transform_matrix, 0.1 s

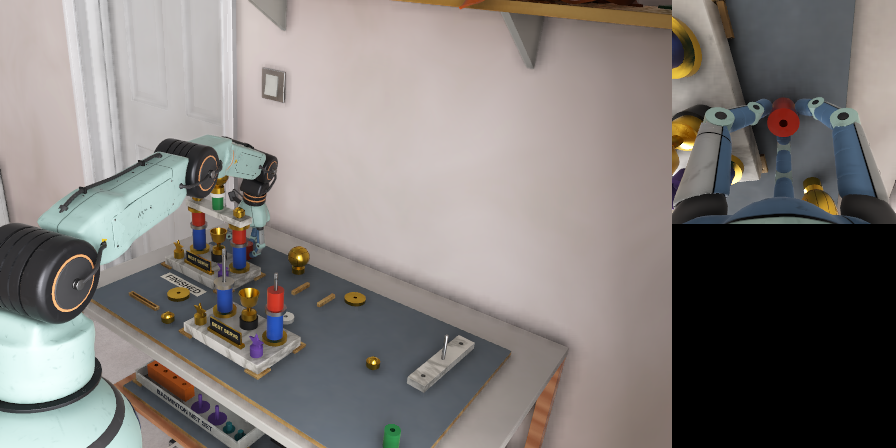R 652 278 40, 3 19 -98, 79 -60 -9, 31, tips 0 -24 147, 20 11 147, -20 11 147. Base. Camera -351 -727 754, 74 53 -41, 60 -80 6
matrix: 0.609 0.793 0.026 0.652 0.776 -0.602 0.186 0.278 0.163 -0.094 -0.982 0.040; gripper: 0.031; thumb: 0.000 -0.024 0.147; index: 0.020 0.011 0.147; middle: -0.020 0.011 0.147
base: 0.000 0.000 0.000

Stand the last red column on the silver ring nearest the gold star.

matrix: 0.608 0.793 0.026 0.651 0.777 -0.602 0.186 0.278 0.163 -0.093 -0.982 0.039; gripper: 0.015; thumb: 0.000 -0.020 0.146; index: 0.017 0.010 0.147; middle: -0.018 0.010 0.147
